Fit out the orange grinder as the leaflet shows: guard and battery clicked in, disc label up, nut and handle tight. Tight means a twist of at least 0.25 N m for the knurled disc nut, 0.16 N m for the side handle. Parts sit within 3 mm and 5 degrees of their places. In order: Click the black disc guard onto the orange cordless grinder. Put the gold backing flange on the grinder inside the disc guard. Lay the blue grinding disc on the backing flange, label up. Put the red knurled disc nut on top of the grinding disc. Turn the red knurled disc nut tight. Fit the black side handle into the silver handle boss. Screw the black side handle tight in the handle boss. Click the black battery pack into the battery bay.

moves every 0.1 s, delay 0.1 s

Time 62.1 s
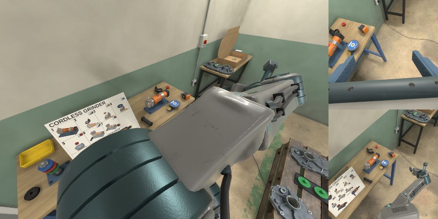C544 R576572348514563576595513472110e495527253

hold
B500500495
B500500484
B500500466
R501500500 B500500449
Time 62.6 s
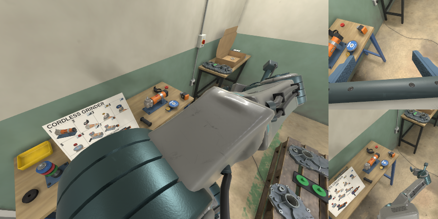C544 R576572348514563576595513472110e495527253

B500500436
B500500427
R501500500 B500500423
B500500423
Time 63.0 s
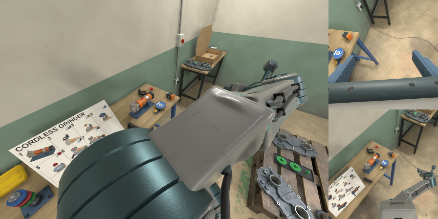C544 R576572348514563576595513472110e496527253

B500500428
B500500436
B500500448
B500500464
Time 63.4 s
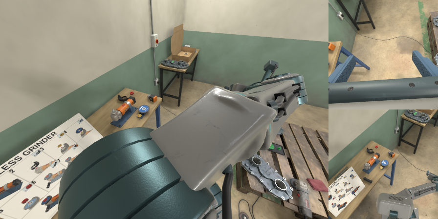C544 R576572348514563576595513472110e496527253

R499500500 B500500482
B501500498
B503500511
B507500521
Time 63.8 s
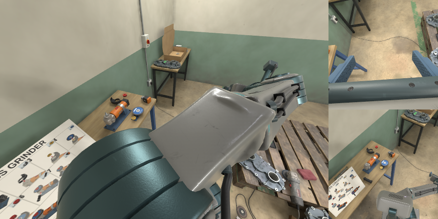C544 R576572348514563576595513472110e496527254

B510500532
R499500501 B513500541
B516501549
B519501557
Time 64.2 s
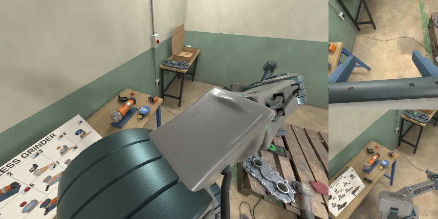C544 R576572348514563576595513472110e495527254

B521501564
B523502570
R499500500 B525502576
B527502581
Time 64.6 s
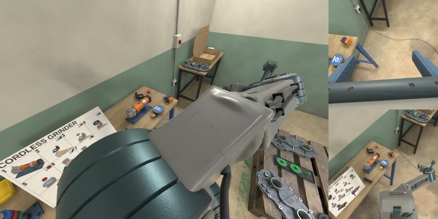C544 R576572348514563576595513472110e495527253

B528502584
B529502588
B530503590
B530503590
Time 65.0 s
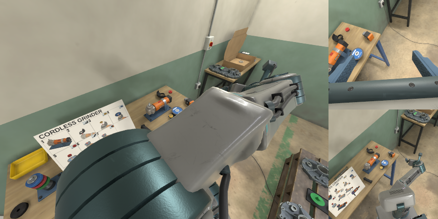C544 R575572348514563576595513472110e495527253

B529503589
B528503585
B528503583
B527502579
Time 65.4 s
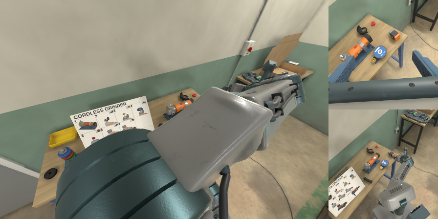C544 R575572348514563576595513472110e495527253

B525502574
B523502568
B521502563
B518502554
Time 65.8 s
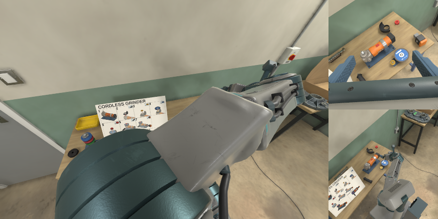C544 R575572348514563576595513472110e495527253

B515501546
B512501537
R501500499 B510501529
B506501520
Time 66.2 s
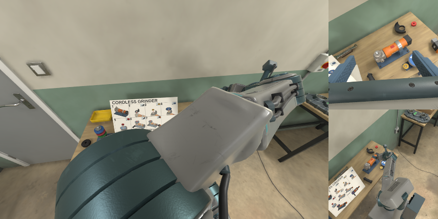C544 R575572348514563576595513472110e495527253

B503501510
R501500499
hold
hold
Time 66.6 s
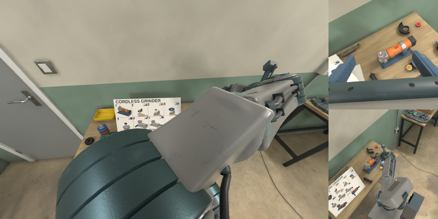C544 R576572348514563576595513472110e495527253

hold
R506509508497499501490 B500500500
R513518517493499502500
R521529527490498503500
R524534532488497503500
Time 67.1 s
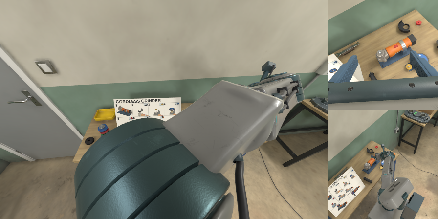C544 R579577352512568572595513473100e505523259

R524537533487496503500
R526537534487496503500
R526537534488496502500
R526537534489496502500
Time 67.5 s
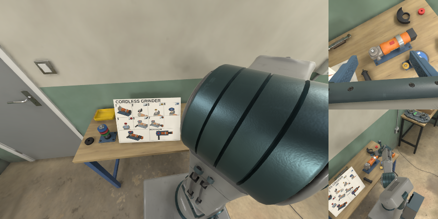C544 R589592366505580560596512476100e530518272

R526537535489495501500
R526536535490495501500
R526536535491494500500
R525536534492494500500
